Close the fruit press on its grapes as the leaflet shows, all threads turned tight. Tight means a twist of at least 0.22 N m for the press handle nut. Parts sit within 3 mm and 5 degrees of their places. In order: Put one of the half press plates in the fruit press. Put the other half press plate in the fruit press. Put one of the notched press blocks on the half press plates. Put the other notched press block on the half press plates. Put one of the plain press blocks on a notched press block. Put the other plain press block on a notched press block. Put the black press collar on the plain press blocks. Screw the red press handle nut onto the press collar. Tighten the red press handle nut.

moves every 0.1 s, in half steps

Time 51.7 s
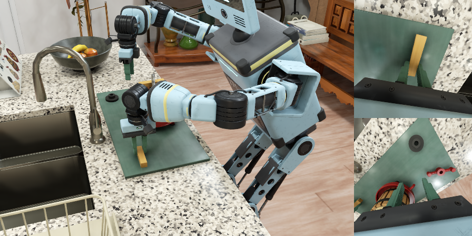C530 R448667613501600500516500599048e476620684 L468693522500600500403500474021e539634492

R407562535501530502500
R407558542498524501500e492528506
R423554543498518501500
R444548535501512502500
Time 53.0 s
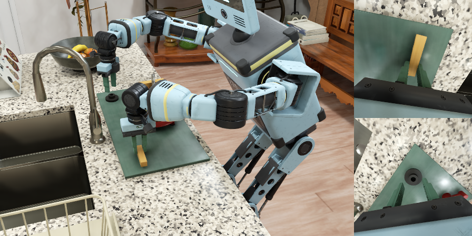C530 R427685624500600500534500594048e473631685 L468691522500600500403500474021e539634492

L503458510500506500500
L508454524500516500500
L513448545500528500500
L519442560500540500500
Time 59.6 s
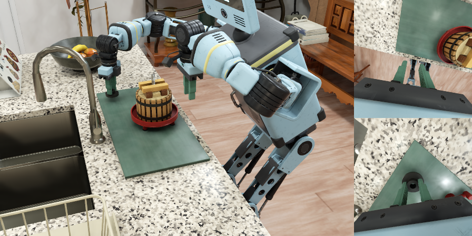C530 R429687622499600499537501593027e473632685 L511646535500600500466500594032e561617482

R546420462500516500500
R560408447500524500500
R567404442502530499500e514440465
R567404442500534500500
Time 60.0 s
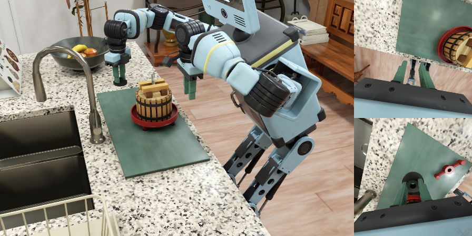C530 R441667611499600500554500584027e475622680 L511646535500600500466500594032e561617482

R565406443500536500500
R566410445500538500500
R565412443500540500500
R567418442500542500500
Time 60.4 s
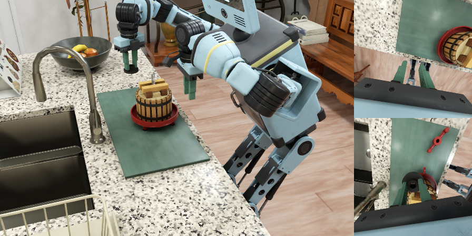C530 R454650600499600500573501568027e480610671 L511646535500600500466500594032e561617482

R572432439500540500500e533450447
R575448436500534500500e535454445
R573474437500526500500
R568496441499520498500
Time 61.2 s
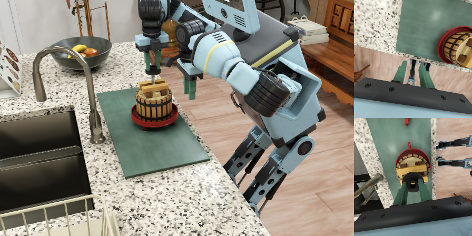C530 R477642580500600501591500541027e488601654 L511646535500600500466500594032e561617482

hold
hold
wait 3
R499504498
R497508500
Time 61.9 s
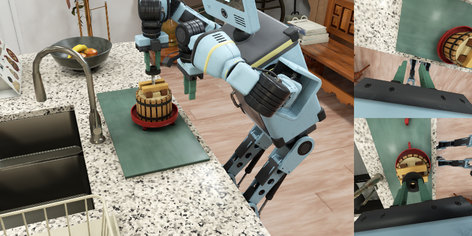C530 R476643579500600500591500541027e487601654 L511646535500600500466500594032e561617482

R498510501
R500508500
R500510500
R500512500
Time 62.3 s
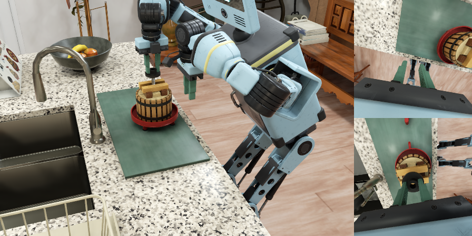C530 R476645579500600500591500541027e487602654 L511646535500600500466500594032e561617482

R500518500
R500524500
R500528500
R500528500
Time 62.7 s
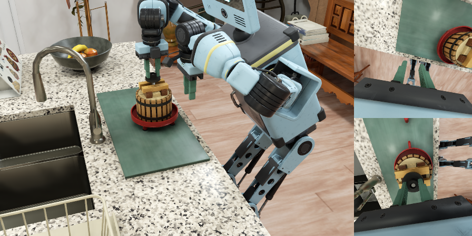C530 R476649579500600500591500541027e485604655 L511646535500600500466500594032e561617482

R500522500
R500514500
Re502496503
hold
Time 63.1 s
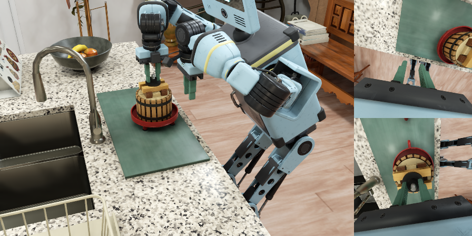C530 R476654579500600500591500541027e484605655 L511646535500600500466500594032e561617482

hold
hold
R500500500500500500513
hold
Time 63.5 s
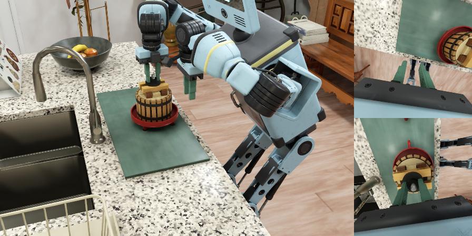C530 R476654580500600500591500541034e485605655 L511646535500600500466500594032e561617482

hold
hold
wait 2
R500488500
R501474502
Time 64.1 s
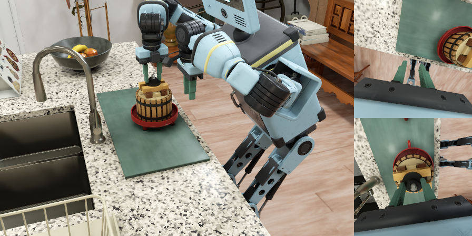C530 R476654580500600500591500541040e485604655 L511646535500600500466500594032e561617482

R498468511498502501500
R494472526500506500500
R486482552500512500500
R481496576500518500500
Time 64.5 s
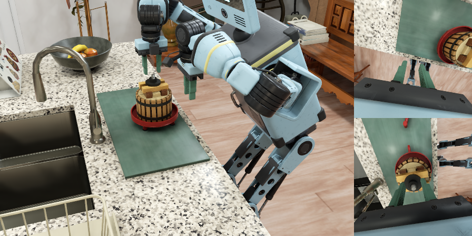C530 R475647585499600500593501537040e485602661 L511646535500600500466500594032e561617482

R475518592500526500500e491502590
R475542595500530500500e492512595
R475560592500530500500e492522592
R477572588502532499512
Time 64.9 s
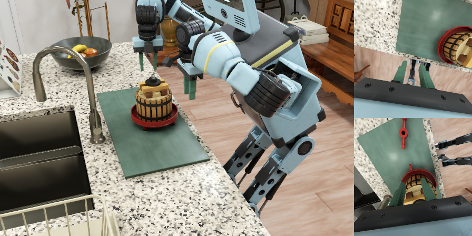C530 R470655605499600500599501517040e483605681 L511646535500600500466500594032e561617482

R476578586502532499500
R475578589500530500500
R476570594500526500500
R476562596501520502500e515534583
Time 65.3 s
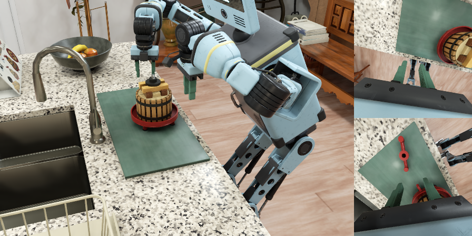C530 R465672625500600500600500494052e483614699 L511646535500600500466500594032e561617482

R476556584501514502500
R481550563500510500500
R490544537
R494532516
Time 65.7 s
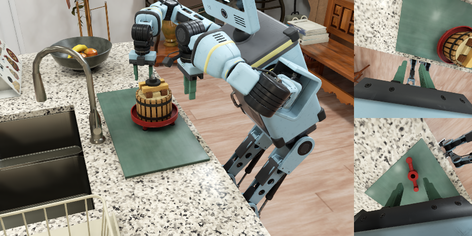C530 R462683639500600500599500486052e486621711 L511646535500600500466500594032e561617482

R499518506
hold
R500500500
R499500498500502500500
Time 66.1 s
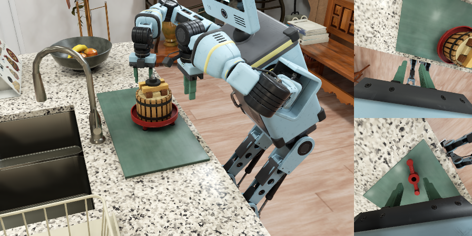C530 R462685640500600500599500486052e486622712 L511646535500600500466500594032e561617482

hold
hold
hold
R502510499
R503522498500502500500
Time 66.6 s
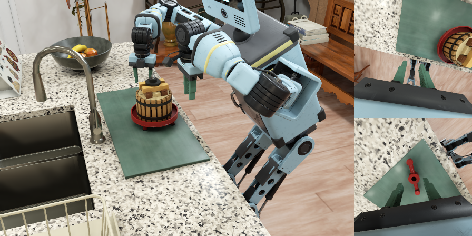C530 R462686639500600500599500486052e486622712 L511646535500600500466500594032e561617482

R502538499
R500544500
R500538500e495508496
R500526500
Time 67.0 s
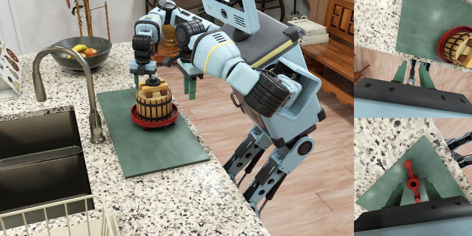C530 R462694639500600500599500485052e484625711 L511646535500600500466500594032e561617482

R500512500
hold
hold
R500500500500500500469
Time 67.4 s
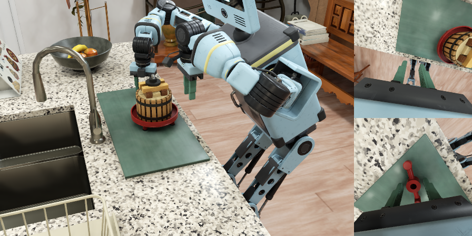C530 R462696639500600500599500485052e484625711 L511646535500600500466500594032e561617482

hold
hold
hold
hold
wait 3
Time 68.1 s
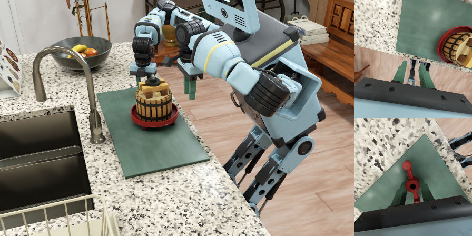C530 R462696639500600500599500485033e484625711 L511646535500600500466500594032e561617482

R500484500
R500464500
R500432497500496500500
R502404496500492500500
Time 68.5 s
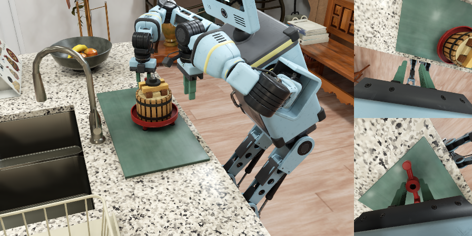C530 R462688639500600500599500486033e485623711 L511646535500600500466500594032e561617482

R503388490500488500500e514456492
R506384481500484500500e506464481
R512390459502480499500e495466459
R518402436502478499500
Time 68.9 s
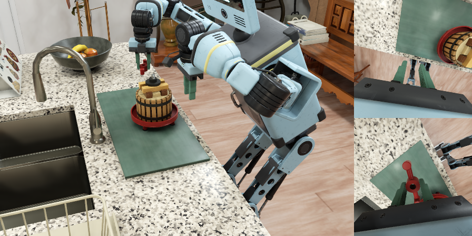C530 R463664635500600500600500497033e486615707 L511646535500600500466500594032e561617482

R523414412500476500500
R527424397500474500500
R529436390500476500500e497456396
R530444387500476500500e503460392
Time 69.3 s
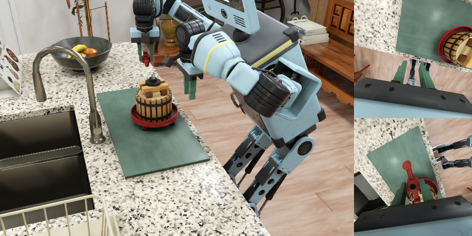C530 R468647614500600501599500516033e484605687 L511646535500600500466500594032e561617482

R531452382498476501500e507470387
R531464382498478501500e511480386
R527484394500484500500e514490396
R523502409500488500500e513500412
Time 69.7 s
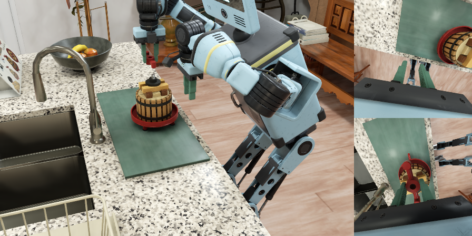C530 R474639589500600501595500531033e486600662 L511646535500600500466500594032e561617482

R516514439498492501500
R508518467
R502512486497498500500
R499506496
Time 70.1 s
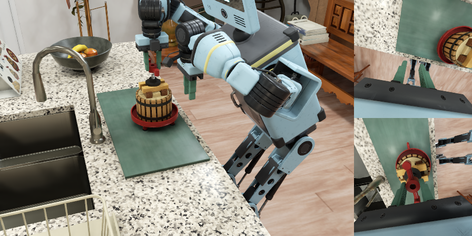C530 R476642580499600500594501535033e487602654 L511646535500600500466500594032e561617482

R499500498500500500500
R500500500
hold
hold
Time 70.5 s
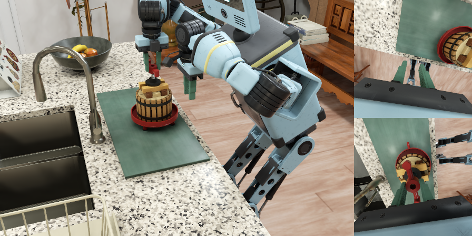C530 R476643579499600500594501535033e487602654 L511646535500600500466500594032e561617482

hold
R502504499
R502510499
R502514499
R500512500
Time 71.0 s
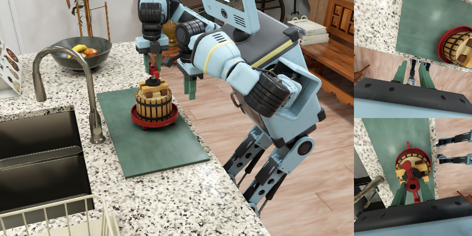C530 R477644579499600500594501535033e486602654 L511646535500600500466500594032e561617482

R500508500
R500506500500504500500
R500504500500524500500
R500502500500548500500
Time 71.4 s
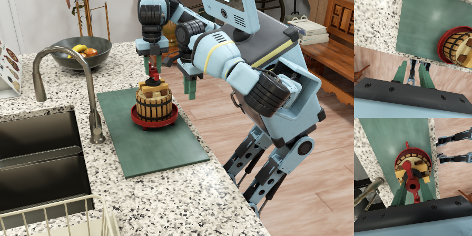C530 R477646579500600500596500528033e486603654 L511646535500600500466500594032e561617482

R500502500500572500500
R500502500500590500500e517476500
R500502500500596500500
R500502500500598500500
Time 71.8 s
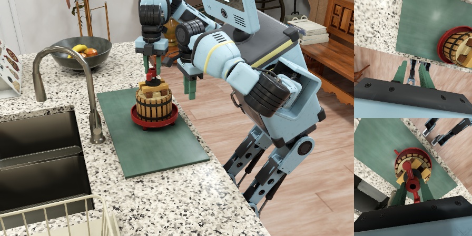C530 R476646579500600500594500467033e489598654 L511646535500600500466500594032e561617482

R498500501500598500500e504494499
R498500501500596500500
R498500501501596502500e498502501
R500500503501596502500
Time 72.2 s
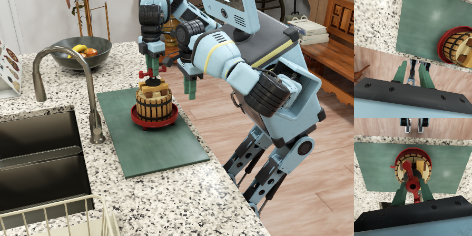C530 R476646579500600500556500417033e490597654 L511646535500600500466500594032e561617482

R500500503501598502500e498502501
R501500502501598502500
R501500502501598502500e498502501
R501500502500598500500
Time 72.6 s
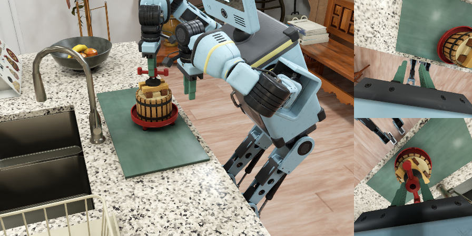C530 R476646580500600500477500403033e490597654 L511646535500600500466500594032e561617482

R501500502500598500500e498502501
R501500502500594500500
R501500502500582500500
R501500502500564500500
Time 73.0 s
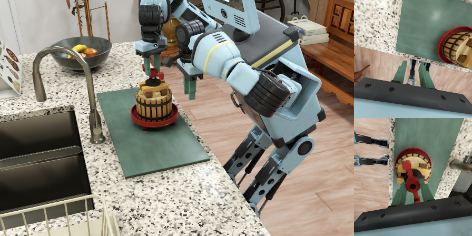C530 R476647580501600500425500434033e491596655 L511646535500600500466500594032e561617482

R501500502500534500500
R501500502500512500500
hold
hold
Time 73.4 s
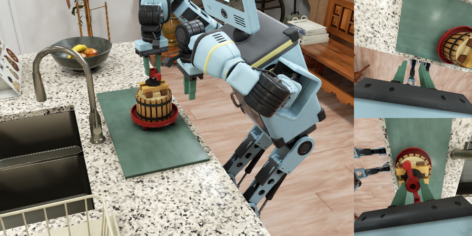C530 R476647580501600500412501453033e492595655 L511646535500600500466500594032e561617482

R501500502500498500510
hold
hold
hold
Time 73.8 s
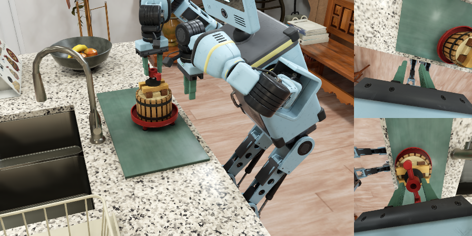C530 R477647580501600500412501452043e492595655 L511646535500600500466500594032e561617482

R499496498
R500478500
R503460500500500500477
R511464505
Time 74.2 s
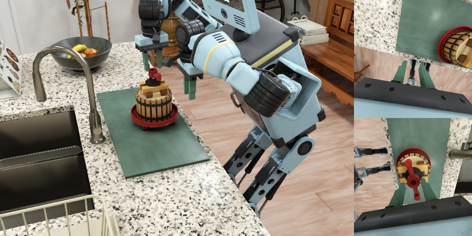C530 R477641580501600500412500452033e493594654 L511646535500600500466500594032e561617482

R523482511500500500460
R534498520e498496524
R541506522500498500500e490504527
R535518504500494500500e489510508
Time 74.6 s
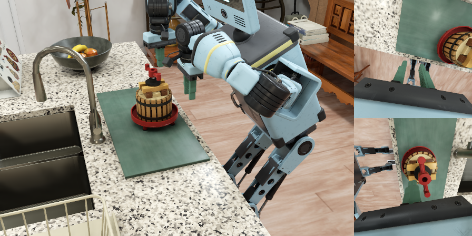C530 R484641584500600500413500451000e493593659 L511646535500600500466500594032e561617482

R523526481500486500500
R511528457502478499500
R493524443502472499500
R467514440500466500500
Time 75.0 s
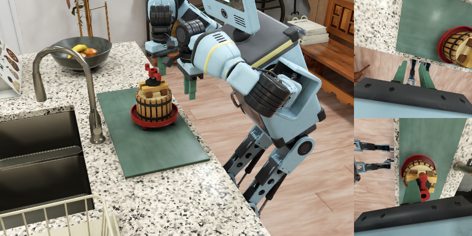C530 R485646574501600501423501437000e492597651 L511646535500600500466500594032e561617482

R441506449500462500500
R422502477498460501500
R418502512498460501500
R432500549497460500500
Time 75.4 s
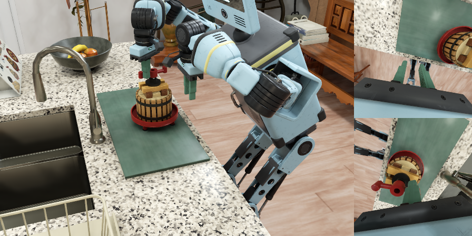C530 R469647572501600500445501417000e489604644 L511646535500600500466500594032e561617482

R455500574500460500500
R494500583501460502500
R528500581500462503500
R561500554500460500500
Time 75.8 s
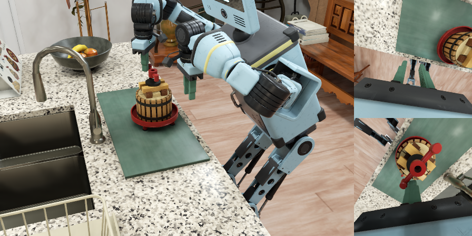C530 R470647589500600499472499404000e484604661 L511646535500600500466500594032e561617482

R581500523502460499500
R583500485502460499500e510486490
R571502451502460499500
R541502426500460500500
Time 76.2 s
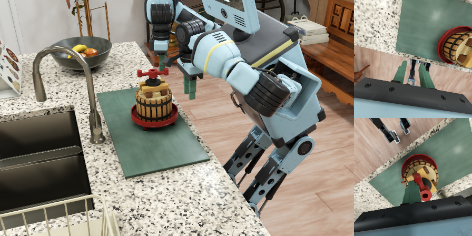C530 R486647583500600501502501400000e485602661 L511646535500600500466500594032e561617482

R506504417500460500500
R472502424499460498500e513516422
R441502442499460498500e510518436
R419502477500462500500
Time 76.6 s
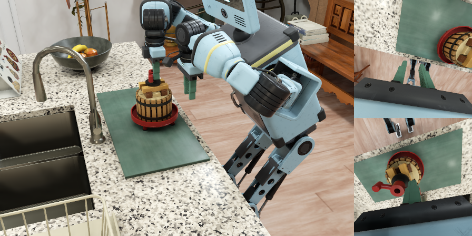C530 R478647569500600501532500405000e488605645 L511646535500600500466500594032e561617482

R414502510500460500500
R429502549498460501500
R454500573498460501500
R492500585500460500500
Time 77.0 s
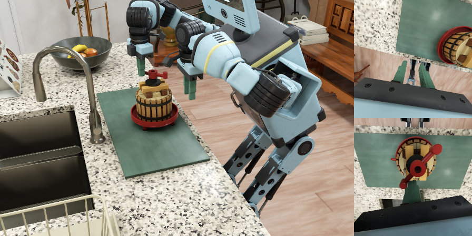C530 R466648580500600501558500419000e483609651 L511646535500600500466500594032e561617482

R529500578500460500500
R558500557501462502500
R579500527500460500500
R582502488500460500500
